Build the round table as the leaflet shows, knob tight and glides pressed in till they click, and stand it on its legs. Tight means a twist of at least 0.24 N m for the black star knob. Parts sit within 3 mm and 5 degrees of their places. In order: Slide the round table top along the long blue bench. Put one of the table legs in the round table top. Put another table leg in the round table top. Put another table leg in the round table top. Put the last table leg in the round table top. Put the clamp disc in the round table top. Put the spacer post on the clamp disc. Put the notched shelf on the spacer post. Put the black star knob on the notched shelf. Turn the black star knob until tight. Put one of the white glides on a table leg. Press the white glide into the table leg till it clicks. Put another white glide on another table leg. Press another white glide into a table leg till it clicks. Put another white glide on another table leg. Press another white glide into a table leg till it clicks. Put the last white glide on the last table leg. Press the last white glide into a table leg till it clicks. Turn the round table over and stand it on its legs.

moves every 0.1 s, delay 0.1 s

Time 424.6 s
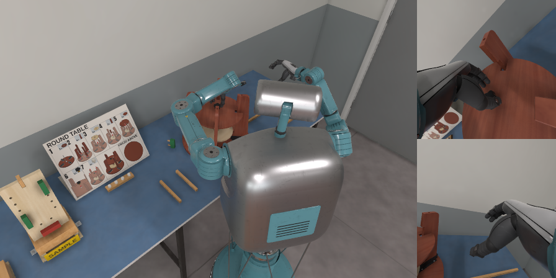C544 R587708584441574531487453587081t515498624i521595626m504594625e655737513 L515741567500600500566500425048t522487625i521424625m504423625e477702499

L479501496t491500500
L481501505t492496499
L485501513t495493499
L493500517t498492499
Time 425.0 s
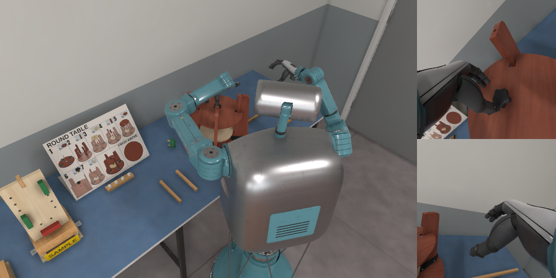C544 R587708584441574531487453587081t515498624i521595626m504594625e655737513 L507741568500600500566500425051t511490624i521424625m504423625e473701497

L501500518t502492500
L509500516t504493500
L516500512t506495501
L520501504t507498501
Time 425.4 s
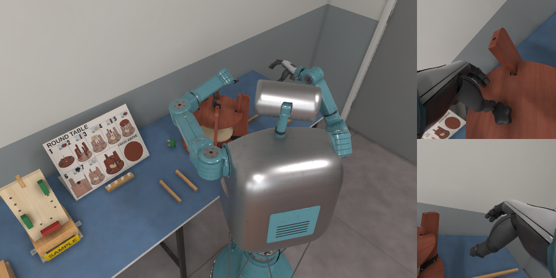C544 R587708584441575531486453587081t515498624i521595626m504594625e655737513 L509741575500600500566500425040t510478623i521424625m504423625e479701500

L520502496t507502501
L517502487t506506501
L512502482t503508501
L502502480t499510501e487500495
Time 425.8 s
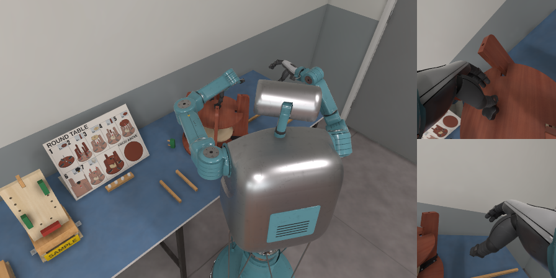C544 R587708584441574531487453587081t515498624i521595626m504594625e655737513 L516741572500600500566500425039t521477624i521424625m504423625e481702501

L493501481t496509500
L485501485t494508500
L481502491t492503500
L479501500t491498500
